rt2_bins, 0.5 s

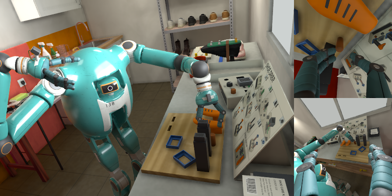R 295 -225 445, 54 76 -37, 68 -65 -34, 126, tips 0 -75 146, 12 74 147, -12 74 147. L 635 109 109, 33 -26 -91, 63 77 1, 35, tips 0 26 145, 12 -25 147, -12 -25 146. Base. Camera 1030 -527 644, -69 57 -44, 70 69 -20

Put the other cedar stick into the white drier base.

0 128 128 128 128 128 128 0 128 128 128 128 128 128 128 128 128 127 123 126 126 129 129 186 128 128 128 128 128 128 128 128 128 128 128 128
